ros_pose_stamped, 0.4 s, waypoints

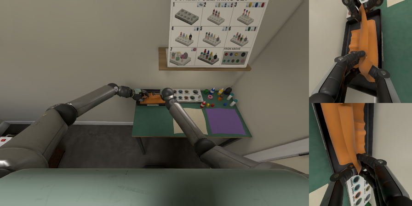R 709 -76 90, 62 1 -78, 78 2 62, 0, tips 0 -8 146, 23 -2 145, 0 7 149, -23 -3 145. L 701 76 79, 40 -57 -71, -87 1 -50, 0, tips 0 6 145, 23 2 145, 0 -9 149, -23 2 145. Base. Head 0 54. Camera 129 1 786, 58 0 -81, 0 -100 0
right_pose: {position: {x: 0.7086, y: -0.0758, z: 0.0895}, orientation: {x: 0.659, y: 0.677, z: 0.235, w: 0.230}}
right_gripper: {position: 0.0000}
right_thumb: {thumb_x: 0.0000, thumb_y: -0.0082, thumb_z: 0.1456}
right_index: {index_x: 0.0230, index_y: -0.0016, index_z: 0.1453}
right_middle: {middle_x: 0.0000, middle_y: 0.0067, middle_z: 0.1494}
right_ring: {ring_x: -0.0230, ring_y: -0.0033, ring_z: 0.1450}
left_pose: {position: {x: 0.7013, y: 0.0759, z: 0.0788}, orientation: {x: 0.595, y: -0.709, z: 0.378, w: 0.032}}
left_gripper: {position: 0.0000}
left_thumb: {thumb_x: 0.0000, thumb_y: 0.0058, thumb_z: 0.1453}
left_index: {index_x: 0.0230, index_y: 0.0021, index_z: 0.1452}
left_middle: {middle_x: 0.0000, middle_y: -0.0088, middle_z: 0.1492}
left_ring: {ring_x: -0.0230, ring_y: 0.0021, ring_z: 0.1452}
base: {forward: 0.0000, left: 0.0000, turn_left: 0.000}
head: {pan: 0.001, tilt: 0.948}

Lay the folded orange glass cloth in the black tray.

right_pose: {position: {x: 0.7356, y: -0.0762, z: 0.0664}, orientation: {x: 0.659, y: 0.678, z: 0.233, w: 0.228}}
right_thumb: {thumb_x: 0.0000, thumb_y: -0.0004, thumb_z: 0.1423}
right_index: {index_x: 0.0230, index_y: -0.0021, index_z: 0.1454}
right_middle: {middle_x: 0.0000, middle_y: -0.0028, middle_z: 0.1456}
right_ring: {ring_x: -0.0230, ring_y: -0.0030, ring_z: 0.1454}
left_pose: {position: {x: 0.7252, y: 0.0770, z: 0.0600}, orientation: {x: 0.602, y: -0.711, z: 0.362, w: 0.036}}
left_thumb: {thumb_x: 0.0000, thumb_y: -0.0020, thumb_z: 0.1418}
left_index: {index_x: 0.0230, index_y: 0.0024, index_z: 0.1450}
left_middle: {middle_x: 0.0000, middle_y: 0.0011, middle_z: 0.1452}
left_ring: {ring_x: -0.0230, ring_y: 0.0016, ring_z: 0.1455}
base: {forward: 0.0007, left: 0.0000, turn_left: 0.000}
